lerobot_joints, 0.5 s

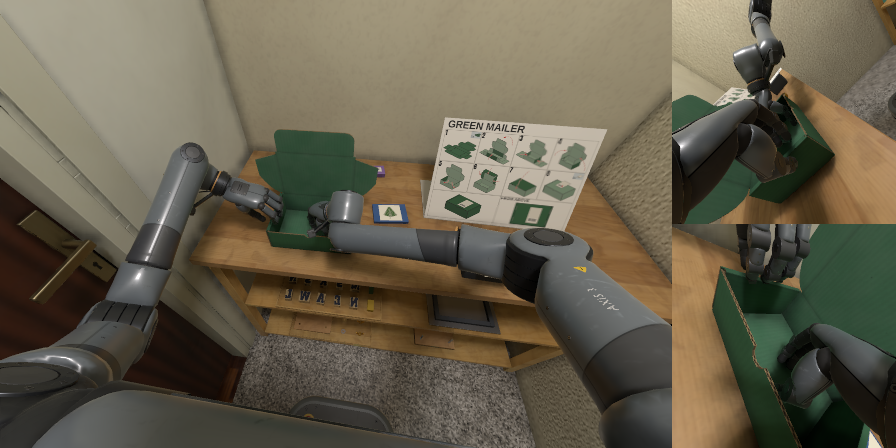R joints 65 23 -87 82 36 -43 56, 585 124 20, 1 2 -100, 79 62 2, 34, tips 16 21 123, 26 72 125, 6 72 124, -15 72 121. L joints 20 33 4 89 86 -95 -82, 557 262 90, 18 -28 -94, 8 96 -27, 27, tips 17 -25 123, 26 -69 125, 6 -68 125, -15 -69 121. Torso joints 686. Base. Head 8 50. Camera 126 11 616, 64 9 -77, 14 -99 0
{"right_j1.pos": 64.7, "right_j2.pos": 23.2, "right_j3.pos": -86.7, "right_j4.pos": 82.4, "right_j5.pos": 36.3, "right_j6.pos": -43.2, "right_j7.pos": 56.2, "right_grip.pos": 36, "right_thumb_x.pos": 16.4, "right_thumb_y.pos": 21.3, "right_thumb_z.pos": 123.2, "right_index_x.pos": 25.8, "right_index_y.pos": 72.1, "right_index_z.pos": 124.8, "right_middle_x.pos": 5.6, "right_middle_y.pos": 72.0, "right_middle_z.pos": 124.4, "right_ring_x.pos": -14.8, "right_ring_y.pos": 72.2, "right_ring_z.pos": 121.0, "left_j1.pos": 20.2, "left_j2.pos": 33.3, "left_j3.pos": 4.2, "left_j4.pos": 89.3, "left_j5.pos": 85.9, "left_j6.pos": -95.4, "left_j7.pos": -81.9, "left_grip.pos": 28, "left_thumb_x.pos": 17.1, "left_thumb_y.pos": -25.3, "left_thumb_z.pos": 123.2, "left_index_x.pos": 25.5, "left_index_y.pos": -69.1, "left_index_z.pos": 124.8, "left_middle_x.pos": 5.6, "left_middle_y.pos": -68.4, "left_middle_z.pos": 124.6, "left_ring_x.pos": -14.6, "left_ring_y.pos": -69.1, "left_ring_z.pos": 121.3, "t1.pos": 685.6, "forward.pos": 0.0, "left.pos": 0.0, "turn_left.pos": 0.0, "pan.pos": 8.1, "tilt.pos": 50.1}

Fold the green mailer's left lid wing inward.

{"right_j1.pos": 64.3, "right_j2.pos": 22.9, "right_j3.pos": -86.9, "right_j4.pos": 81.8, "right_j5.pos": 36.1, "right_j6.pos": -42.8, "right_j7.pos": 56.2, "right_grip.pos": 35, "right_thumb_x.pos": 16.8, "right_thumb_y.pos": 21.4, "right_thumb_z.pos": 123.3, "right_index_x.pos": 25.4, "right_index_y.pos": 71.6, "right_index_z.pos": 124.7, "right_middle_x.pos": 5.6, "right_middle_y.pos": 72.1, "right_middle_z.pos": 124.3, "right_ring_x.pos": -14.4, "right_ring_y.pos": 72.3, "right_ring_z.pos": 120.9, "left_j1.pos": 14.3, "left_j2.pos": 34.1, "left_j3.pos": 10.4, "left_j4.pos": 100.1, "left_j5.pos": 77.3, "left_j6.pos": -88.2, "left_j7.pos": -58.2, "left_grip.pos": 33, "left_thumb_x.pos": 17.1, "left_thumb_y.pos": -22.5, "left_thumb_z.pos": 123.7, "left_index_x.pos": 25.5, "left_index_y.pos": -71.1, "left_index_z.pos": 124.8, "left_middle_x.pos": 5.6, "left_middle_y.pos": -71.2, "left_middle_z.pos": 124.1, "left_ring_x.pos": -15.0, "left_ring_y.pos": -70.2, "left_ring_z.pos": 121.3, "t1.pos": 685.4, "forward.pos": 0.0, "left.pos": 0.0, "turn_left.pos": 0.0, "pan.pos": 8.2, "tilt.pos": 50.0}
